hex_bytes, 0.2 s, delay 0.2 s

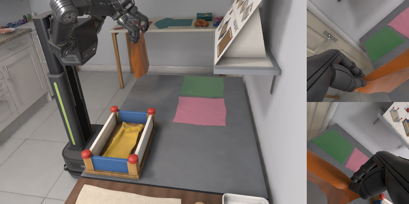R -128 403 1308, 0 100 0, 95 0 -31, 0, tips 14 28 103, 18 40 105, 3 38 105, -10 38 102, -23 40 92. L -89 398 1494, 0 100 0, -99 0 11, 0, tips 13 -33 105, 18 -43 106, 3 -44 105, -10 -39 102, -23 -40 92. Base. Camera 713, -4 52 85, 100 7 0

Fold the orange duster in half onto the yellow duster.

800800800800800800FFF800800800800800800800800800800800800800800800800800800800800800FFF800800800800800800800800800800800800800800800800800800
